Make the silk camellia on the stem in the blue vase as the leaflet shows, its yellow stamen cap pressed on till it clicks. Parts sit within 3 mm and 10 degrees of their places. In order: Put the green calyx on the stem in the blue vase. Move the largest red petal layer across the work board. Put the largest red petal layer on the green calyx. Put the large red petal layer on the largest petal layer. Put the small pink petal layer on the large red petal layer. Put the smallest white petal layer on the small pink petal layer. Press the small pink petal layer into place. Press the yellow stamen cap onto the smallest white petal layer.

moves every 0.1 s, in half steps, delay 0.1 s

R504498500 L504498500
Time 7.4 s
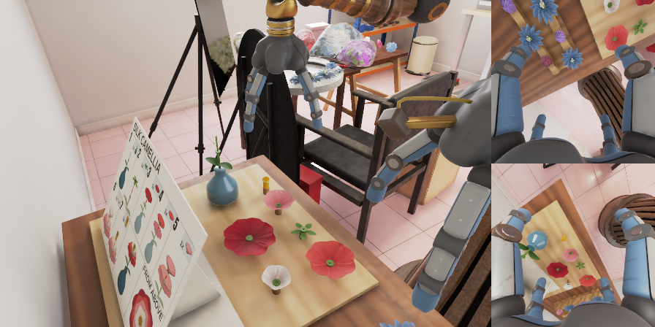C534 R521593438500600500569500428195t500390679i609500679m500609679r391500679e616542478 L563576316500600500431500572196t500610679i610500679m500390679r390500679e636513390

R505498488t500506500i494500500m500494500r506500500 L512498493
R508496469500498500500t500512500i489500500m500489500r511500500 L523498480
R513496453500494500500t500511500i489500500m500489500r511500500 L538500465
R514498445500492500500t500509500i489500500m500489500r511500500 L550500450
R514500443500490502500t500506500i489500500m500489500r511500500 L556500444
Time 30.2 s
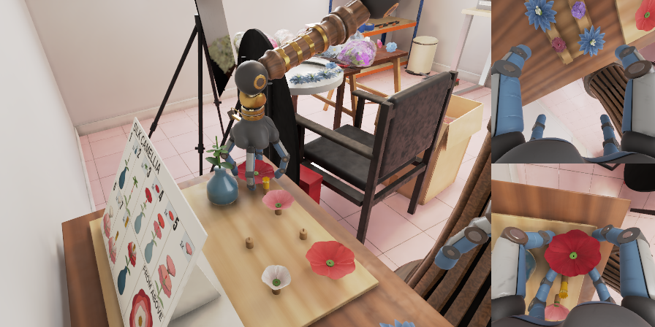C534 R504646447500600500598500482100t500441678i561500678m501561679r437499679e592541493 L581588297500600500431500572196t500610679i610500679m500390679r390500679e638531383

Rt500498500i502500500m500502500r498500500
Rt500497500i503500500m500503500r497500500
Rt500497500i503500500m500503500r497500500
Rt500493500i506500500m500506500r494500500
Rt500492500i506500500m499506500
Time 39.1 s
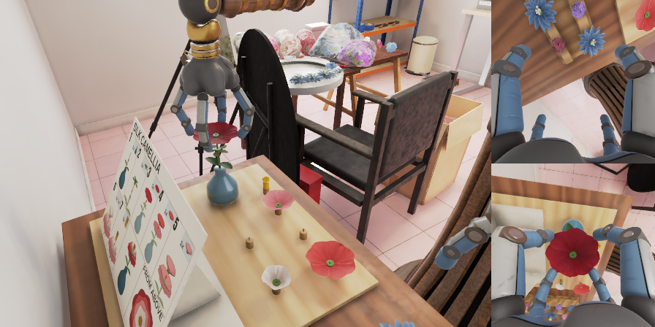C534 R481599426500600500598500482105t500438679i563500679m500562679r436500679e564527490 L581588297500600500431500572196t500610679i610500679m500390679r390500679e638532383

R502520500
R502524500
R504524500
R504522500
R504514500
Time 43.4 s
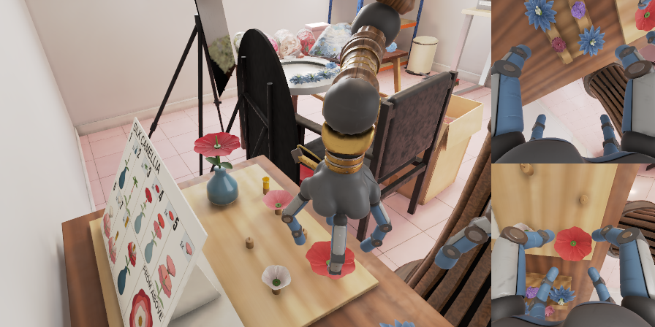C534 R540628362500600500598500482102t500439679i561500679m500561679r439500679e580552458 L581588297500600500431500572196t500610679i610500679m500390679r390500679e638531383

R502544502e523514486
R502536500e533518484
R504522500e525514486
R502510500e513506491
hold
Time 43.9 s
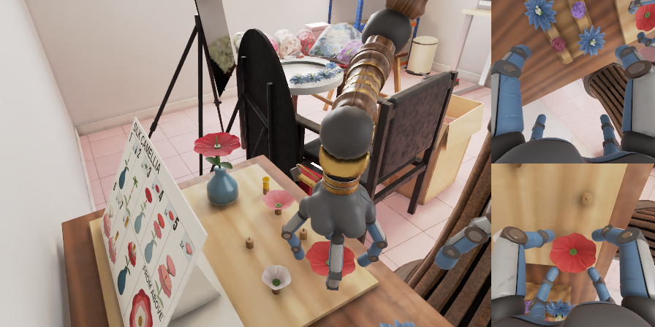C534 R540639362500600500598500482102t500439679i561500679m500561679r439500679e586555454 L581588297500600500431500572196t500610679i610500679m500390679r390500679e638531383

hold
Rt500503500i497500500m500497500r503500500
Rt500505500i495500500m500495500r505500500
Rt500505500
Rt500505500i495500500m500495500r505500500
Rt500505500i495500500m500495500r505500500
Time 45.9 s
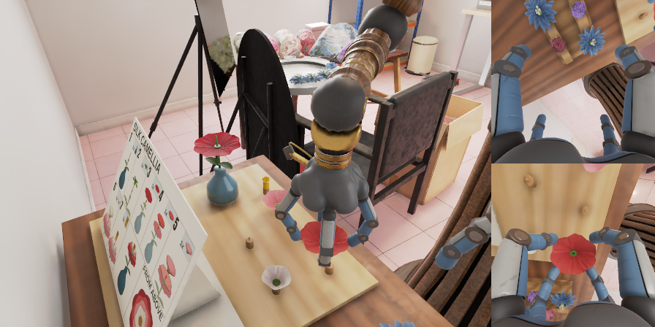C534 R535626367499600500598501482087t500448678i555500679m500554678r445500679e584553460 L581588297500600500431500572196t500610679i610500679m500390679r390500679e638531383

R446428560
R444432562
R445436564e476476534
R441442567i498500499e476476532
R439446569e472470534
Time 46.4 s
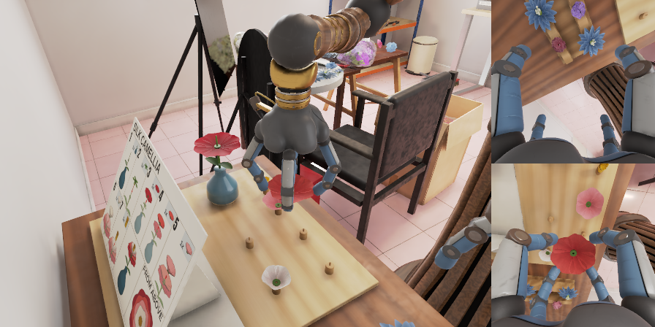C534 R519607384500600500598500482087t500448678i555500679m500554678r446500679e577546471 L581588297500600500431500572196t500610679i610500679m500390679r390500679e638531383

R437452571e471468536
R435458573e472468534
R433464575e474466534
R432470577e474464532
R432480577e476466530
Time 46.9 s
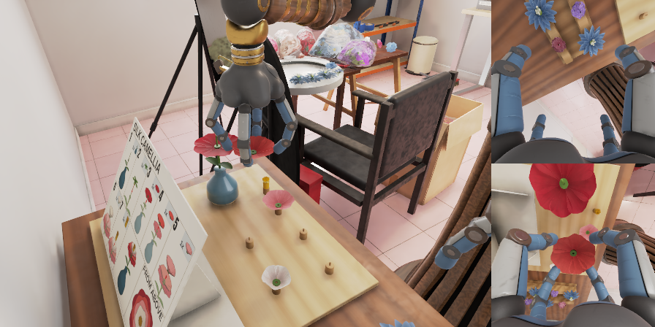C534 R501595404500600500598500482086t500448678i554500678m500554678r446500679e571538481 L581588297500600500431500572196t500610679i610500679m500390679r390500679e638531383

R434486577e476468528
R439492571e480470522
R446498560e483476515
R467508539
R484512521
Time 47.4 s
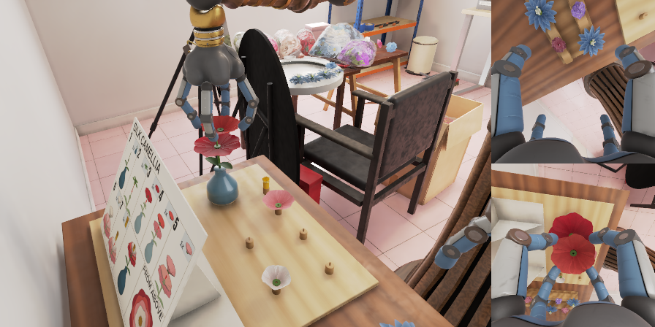C534 R483592424501600500598499482086t500448678i554500678m500554678r446500679e565529488 L580588298500600500431500572196t500610679i610500679m500390679r390500679e638531383

R497508508
Rr502499500
hold
hold
R506502496r501500500
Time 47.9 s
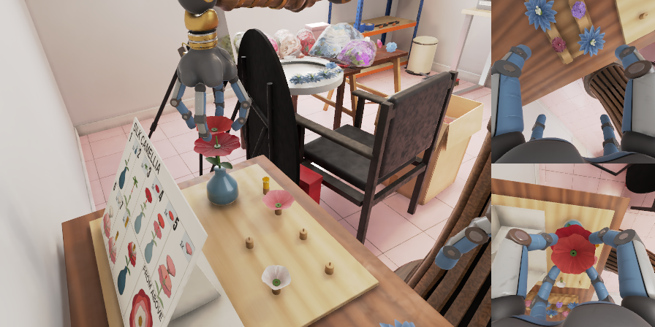C534 R480594427500600500598500482086t500448678i554500678m500554678r446499679e565529488 L581588297500600500431500572196t500610679i610500679m500390679r390500679e638531383

R506504494
R506504496
R506504498i498500500
R506504498r502501499
R506502498
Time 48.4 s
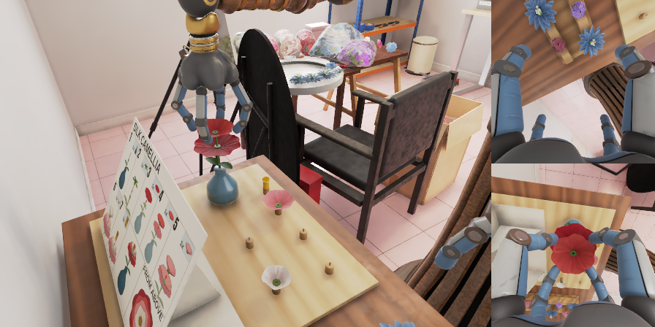C534 R481596426500600500598500482086t500448678i554500678m500553678r446499679e565529488 L581588297500600500431500572196t500610679i610500679m500390679r390500679e638531383

R504502498
R502502500r501500500
R502502502
hold
hold
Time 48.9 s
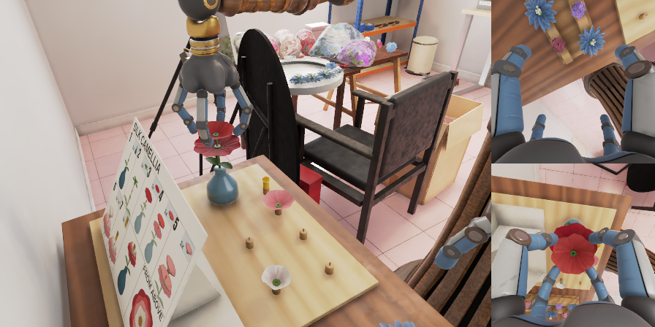C534 R481597426500600500598500482085t500448678i554500679m500553678r446500678e565530488 L581588297500600500431500572196t500610679i610500679m500390679r390500679e638531383

hold
R502510500
R502522500
R504524500
R504520500m500499500
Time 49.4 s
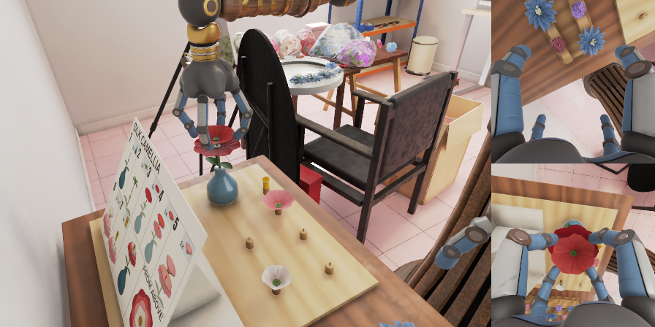C534 R481600426500600500598500482085t500448678i554500679m500553678r446500679e566530487 L581588297500600500431500572196t500610679i610500679m500390679r390500679e638531383

Rt500498500i501500500m500501500r499500500
Rt500494500i504500500m500504500r496500500
Rt500492500i506500500m500507500r494500500
Ri506500500r494500500
hold
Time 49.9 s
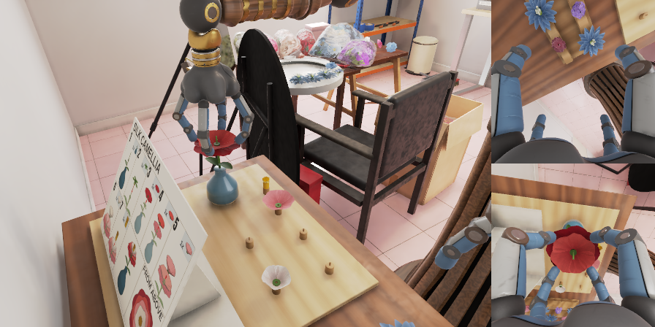C534 R481603426500600500598500482097t500442678i558500679m500558678r442500679e566531487 L581588297500600500431500572196t500610679i610500679m500390679r390500679e638531383

hold
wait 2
R504480500
R506464500e496496500
R520464493
R539472481t500502500i498500500m500498500r502500500
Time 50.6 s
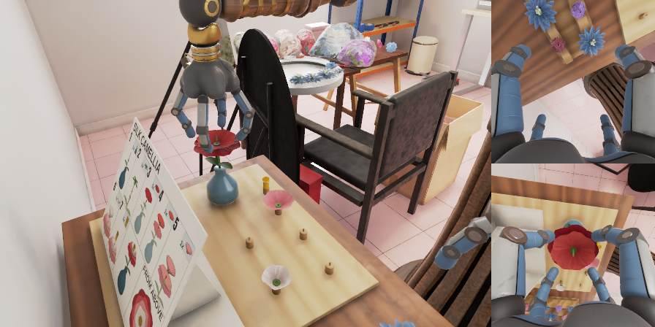C534 R481599426500600500598500482100t500440678i560500679m500560678r440500679e566531487 L581588297500600500431500572196t500610679i610500679m500390679r390500679e638531383

R562480471500502500500t500504500i495500500m500496500r505500500
R581490462
R593500455500502500500t500504500i495500500m500496500r505500500e545536491
R595510455500502498500t500504500i496500500m500496500r505500500e549538484
R591526457500504498500t500504500i496500500m500496500e547536482
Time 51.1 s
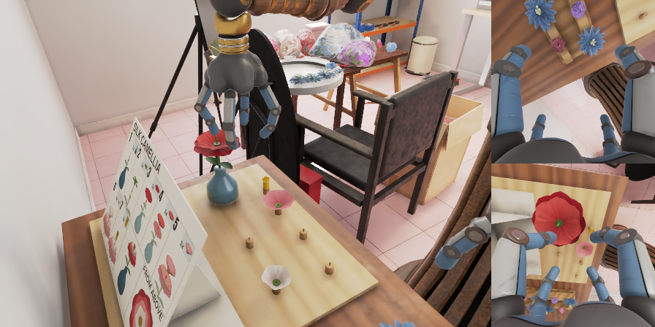C534 R496595418499600500598501481094t500443678i556500679m500557678r444500679e576537488 L581588297500600500431500572196t500610679i610500679m500390679r390500679e638531383

R583544460t500501500m500498500e547532484
R566566469500502498500t500501500i497500500m500498500r503500500e541528483
R545580479500502498500i499500500m500499500r501500500e533522484
R521586492t500502500i498500500m500498500r502500500e521518484
R504584500500502500500t500501500i501500500m500499500r499500500
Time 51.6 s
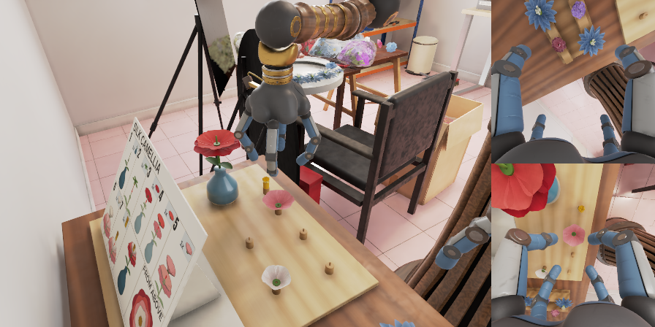C534 R517610407499600500597500478085t500447678i551500679m500553678r449500679e589545484 L581588297500600500431500572196t500610679i610500679m500390679r390500679e638531383

R498566504t500501500i497500500m500498500r502500500
R498542502t500500501i501500500m500500501r499500500
R500518500
hold
R504498500
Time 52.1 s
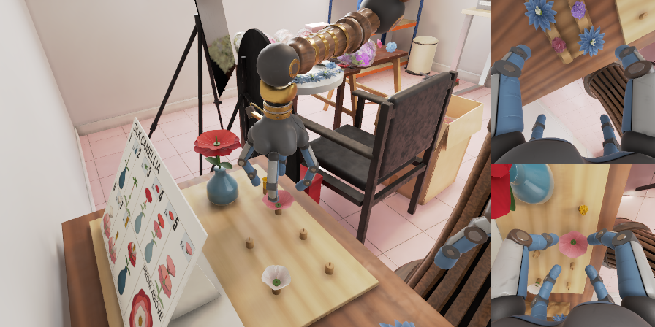C534 R517626408500600500597500477083t500448679i551500679m500552679r449500679e591547481 L580588297500600500431500572196t500610679i610500679m500390679r390500679e638531383

hold
R502500500
R502512500
R502528500
R504540500
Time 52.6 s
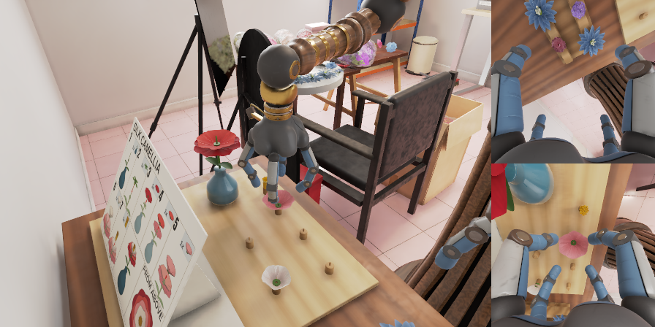C534 R517627408500600500597500477084t500448679i552500679m500552679r449500679e591547481 L581588297500600500431500572196t500610679i610500679m500390679r390500679e638531383

R504544502
R502536502
R502522500
R504508500
hold
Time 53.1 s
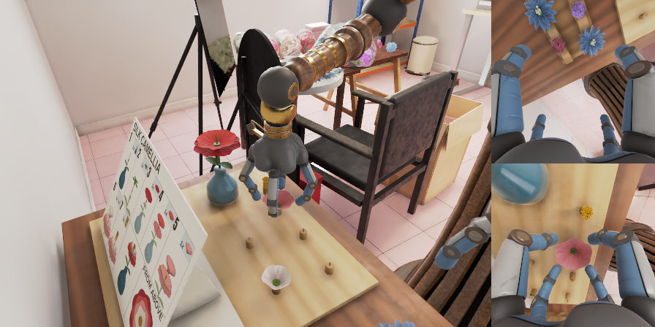C534 R517637408500600500597500477084t500448679i552500679m500552679r449500679e591549479 L581588297500600500431500572196t500610679i610500679m500390679r390500679e638531383

R502498502
Rt500504499i498500500m500496499r502500500
Rt500506499i496500500m500494499r504500500
Rt500506500m500495500
Rt500504500i496500500m500496500r504500500
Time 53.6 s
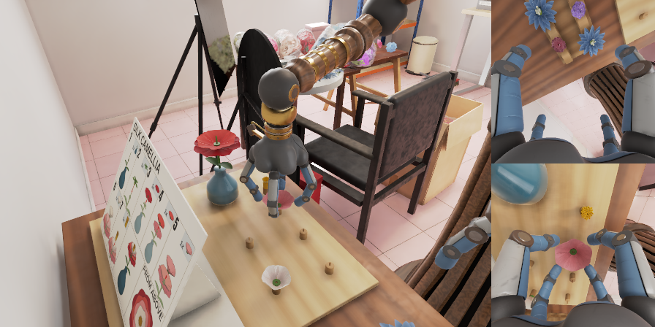C534 R517638408500600500597500477075t500453679i549500679m500548678r451500679e592549479 L581588297500600500431500572196t500610679i610500679m500390679r390500679e638531383

Rt500504500i496500500m500496500r504500500
Rt500505500i496500500m500495500r504500500
Rt500499500i496500500m500501500r499500500
Rt500502499i498500499m500497499r503500499
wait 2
R502486500
R504472500
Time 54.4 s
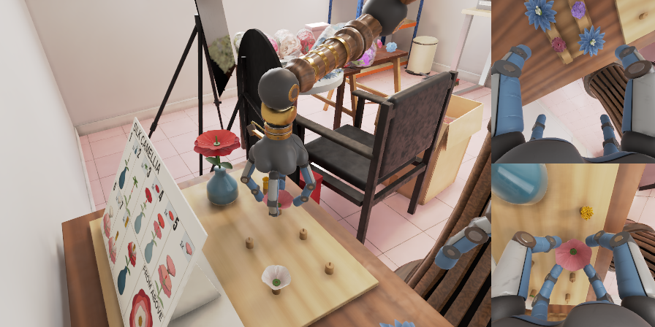C534 R517638408500600500597500477070t500456679i546500678m500546679r454500679e592549479 L581588297500600500431500572196t500610679i610500679m500390679r390500679e638531383

R506454498
R510438497
R508418497e494494506
R504406500
R492402505
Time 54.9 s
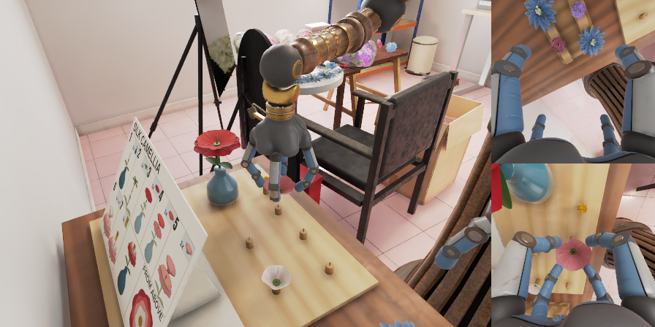C534 R518623407499600500597501477069t500456679i546500678m500545679r454500678e591547482 L581588297500600500431500572196t500610679i610500679m500390679r390500679e638531383

R475402514
R457412521
R442424530
R431438537e444470506
R423450540e444466504
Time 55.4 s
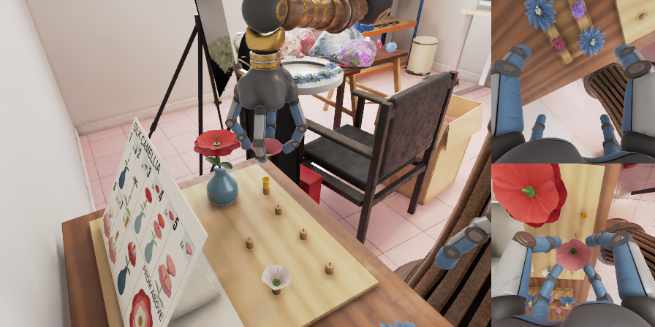C534 R511601411499600500597501477068t500457678i546500678m500545679r454500678e582541486 L581588297500600500431500572196t500610679i610500679m500390679r390500679e638531383

R419464542e442462506
R417474544e444460508
R425486540e452466504
R438494535e462472499
R461506521
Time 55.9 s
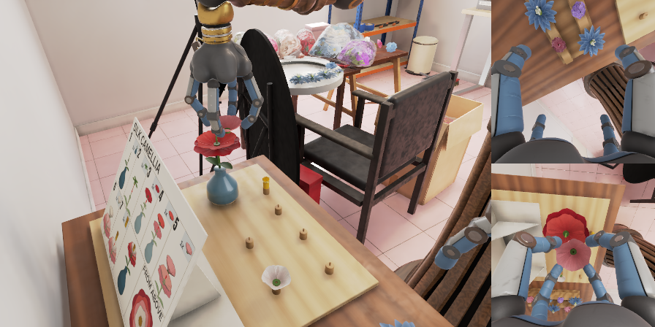C534 R486591424501600500597499477068t500457678i546500678m500545679r455500678e568531488 L581588297500600500431500572196t500610679i610500679m500390679r390500679e638531383

R483512511
R496508504
hold
hold
hold
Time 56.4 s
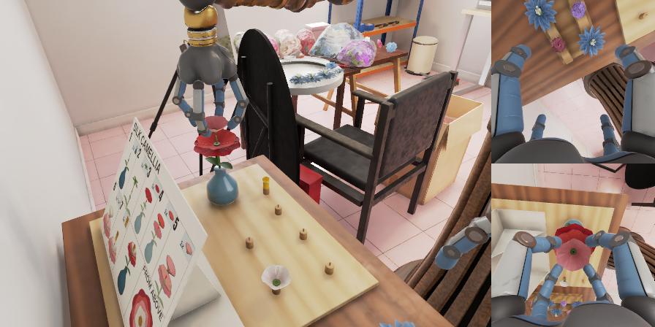C534 R480593427500600500597500477068t500457678i546500678m500545679r455500678e565529488 L581588297500600500431500572196t500610679i610500679m500390679r390500679e638531383

R504502498
R506506496
R506506496r501500500
R506504496
R506502496
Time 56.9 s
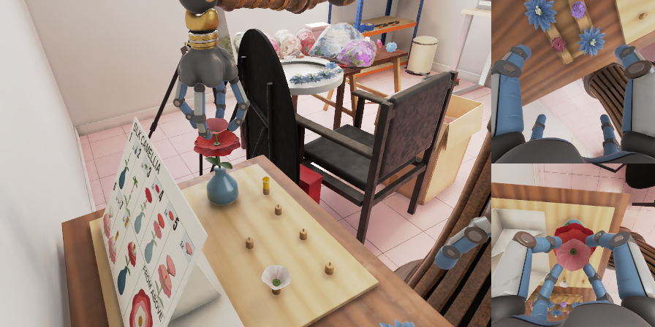C534 R481594426500600500597500477068t500457678i546500678m500544679r455500678e566530487 L581588297500600500431500572196t500610679i610500679m500390679r390500679e638531383

R506502496
R504504500
R502504502
hold
hold
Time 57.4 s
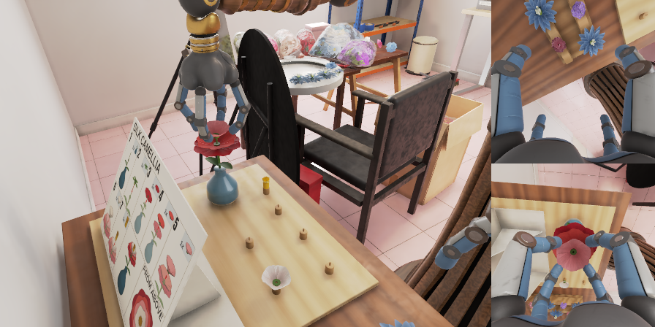C534 R481596426500600500597500477067t500457678i545500678m500544678r455500678e566530487 L581588297500600500431500572196t500610679i610500679m500390679r390500679e638531383

hold
R504508500
R504516500
R504518500
R502512502i499500500
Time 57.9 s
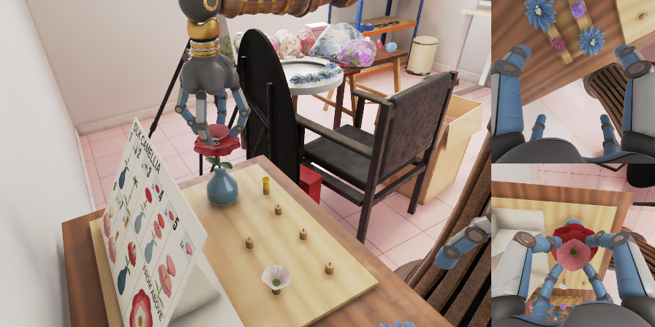C534 R481598426500600500597500477067t500457678i545500678m500544678r455500678e566531487 L581588297500600500431500572196t500610679i610500679m500390679r390500679e638531383

R502506500m500499500
Rt500499500i501500500m500501500r499500500
Rt500498500i502500500m500502500r498500500
Rt500497500i503500500m500503500r497500500
Rt500497500i503500500m500503500r497500500
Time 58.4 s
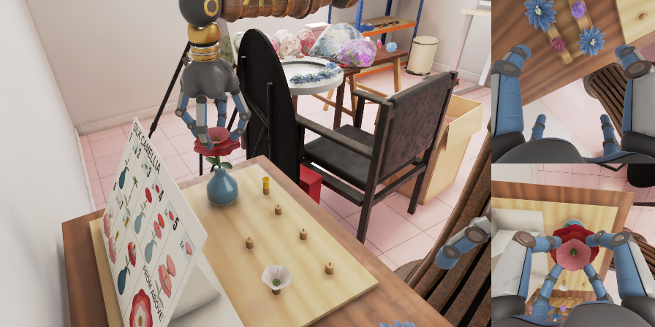C534 R481600426500600500597500477070t500456678i546500678m500546679r454500679e567531486 L581588297500600500431500572196t500610679i610500679m500390679r390500679e638531383

Rt500494500i506500500m500505500r495500500
hold
Rt500496500
Ri501500500r499500500
Ri499500500m500501500
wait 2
R504492502 L504494500
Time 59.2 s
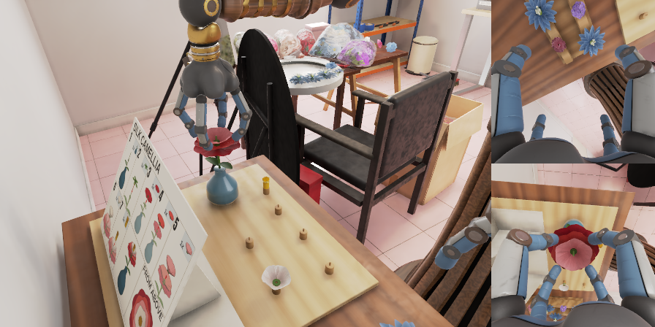C534 R481600426500600500597500477082t500449678i552500678m500551679r448500679e567531486 L581588297500600500431500572196t500610679i610500679m500390679r390500679e638531383

R504480502e498486494 L504482500e496482498
R504466500e497468492 L502466500e496464498
R504452500e494456494 L502454500e496454498
R504446500e492452499 L504448500e494454498
R502450500e492454499 L504450500e496454500
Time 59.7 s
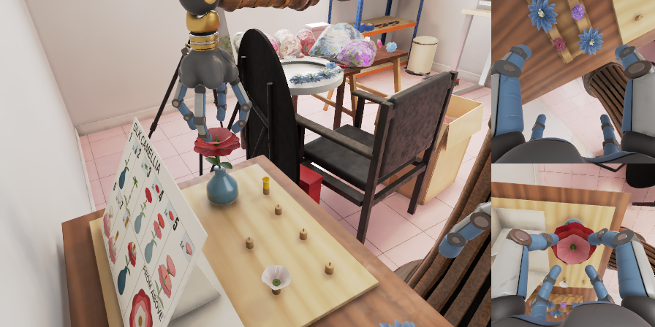C534 R481593426500600500597500477083t500449678i551500678m500551679r448500679e567526486 L580581297500600500431500572196t500610679i610500679m500390679r390500679e638525383

R502456500e494456496 L504456500e496456498
R504458500e494458496 L504460500e498458498
R504462500e496460496 L504464500e498460498
R504474500e498464494 L504474500e500464498
R504488500e498480494
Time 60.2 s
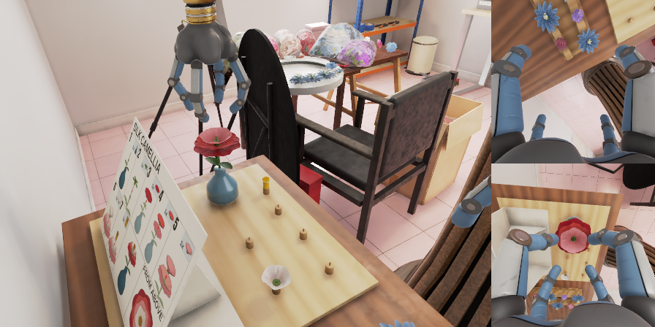C534 R481581426500600500597500477083t500449678i551500678m500551679r448500679e567514486 L581569297500600500431500572196t500610679i610500679m500390679r390500679e638514383

Re496496496
hold
hold
hold
R520502493500504500500t500503500i498500500m500497500r503500500
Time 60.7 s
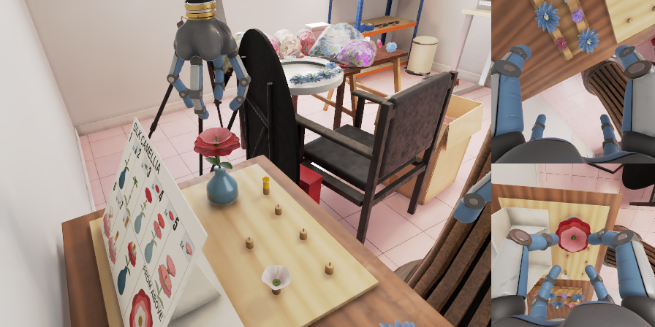C534 R481580426500600500597500477083t500449678i551500678m500551679r448500679e567512486 L581568297500600500431500572196t500610679i610500679m500390679r390500679e638511383

R537508481500508500500t500504500i492500500m500495500r504500500
R556514470500514500500i491500500r504500500
R569518463500520500500t500504500i497500500m500496500r504500500e543540479
R579522456500524500500t500504500i497500500m500496500r504500500e554546470
R583524454500528500500t500504500m500496500r504500500e558546466
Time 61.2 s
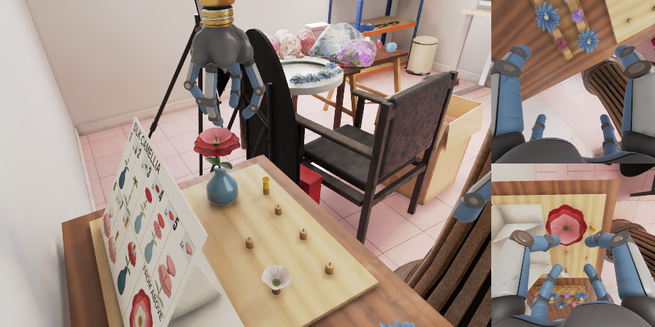C534 R491583420500600500594500467073t500453678i544500678m500547679r453500679e575519484 L581568297500600500431500572196t500610679i610500679m500390679r390500679e638511383

R583524454502532498500t500501500m500498500r502500500e557546464
R583524454502532498500t500501500i497500500m500497500r502500500
R583524454500532500500i500500501m500499500r501500500
R581524456500530500500t500501500i499500500m500498500r502500500 L502498502
R577522458500524498500i501500500m500501500r501500500
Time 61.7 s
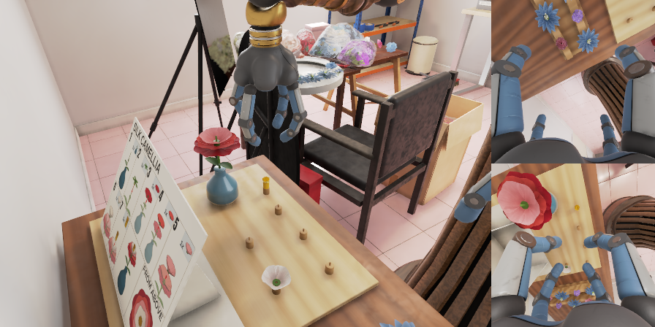C534 R511590408499600500582500443066t500457678i542500678m500543679r456500678e593531474 L581568297500600500431500572196t500610679i610500679m500390679r390500679e638511383

R569520463500520498500t500501500i497500499m500497499r502500499
R552516472502514498500i501500500m500501500r500500501
R537510481502508498500t500500501
R519504489i501500501r499500501
hold
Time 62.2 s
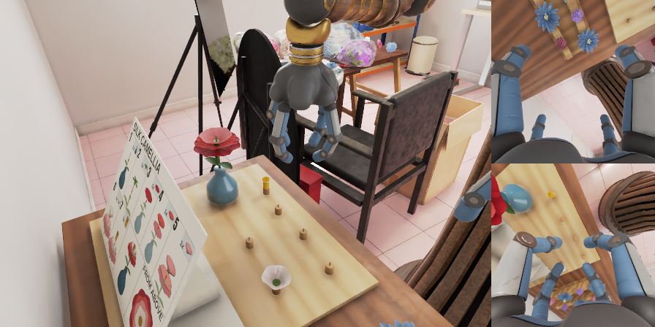C534 R529596397500600500569501428064t500458679i542500678m500542678r457500679e604536470 L581568297500600500431500572196t500610679i610500679m500390679r390500679e638511383

R504498500
hold
L504498500
R504500500
R506504500e507504491
R510510497500502498500e511506487
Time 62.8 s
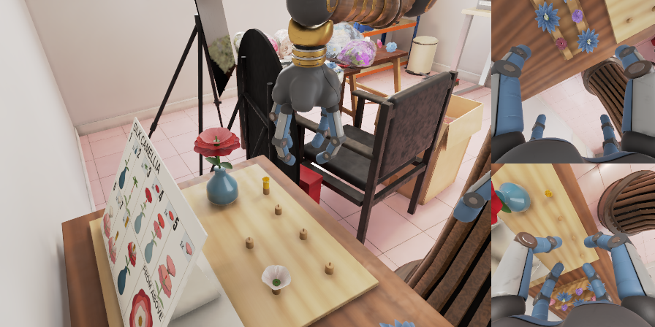C534 R530596397500600500569500428065t500457679i542500679m500543678r457500679e604536470 L581568297500600500431500572196t500610679i610500679m500390679r390500679e638511383

R514518495e513508483
R516524495500502498500e516510479
R520528493500502496500e518512475
R521532488500502494500e520512468
R523534484500504494500e523514462
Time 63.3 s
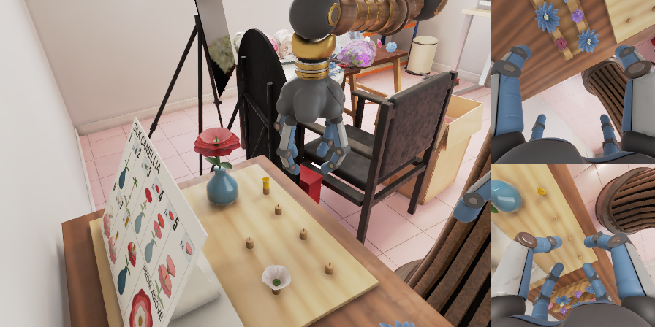C534 R533602396503600500568498426065t500457679i542500679m500543678r457500679e608538466 L581568297500600500431500572196t500610679i610500679m500390679r390500679e638511383

R524536478500504496500e525514458
R524538474500502496500e525514452
R524538470500502496500e522514446
R521538464500502496500e520514442
R517536459500502496500e516512439
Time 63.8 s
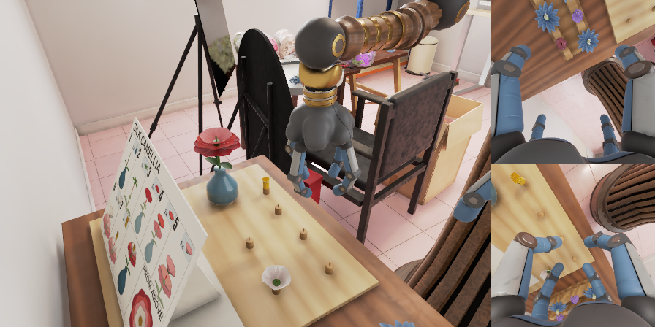C534 R539613389508600499565494425065t500457679i542500679m500543678r457500679e615541455 L581568297500600500431500572196t500610679i610500679m500390679r390500679e638511383

R513530455500502496500e513510435
R506526451498500498500e509508433
R500522450e505504433
R496518448e499502432
R488512447
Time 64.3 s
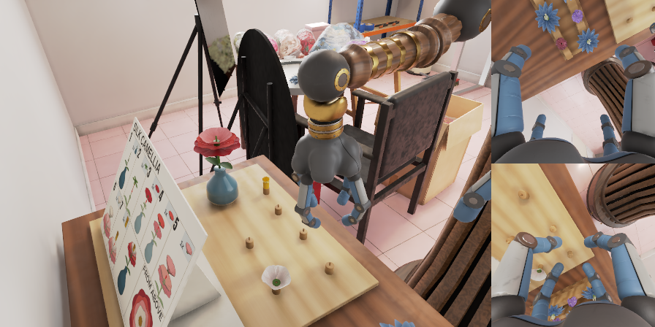C534 R541622377511599498565491424065t500457679i542500679m500543678r457500679e618544438 L580568297500600500431500572196t500610679i610500679m500390679r390500679e638511384

R480508447498498502500
R474504450498498504500
R469498454e478494443
R463494457500498506500
R453490459501498508500
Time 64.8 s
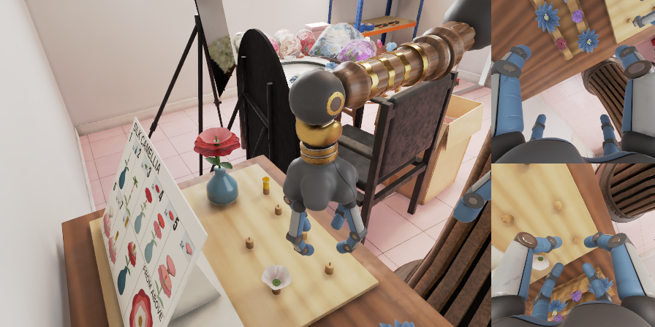C534 R535624363510599497566491425065t500458679i542500679m500543678r457500679e615543422 L580568297500600500431500572196t500610679i610500679m500390679r390500679e638511384

R455486463501496508500
R458486473e469488464
R458486477500498506500e466488470
R461486485503498508500e470488474
R465486487503498508500
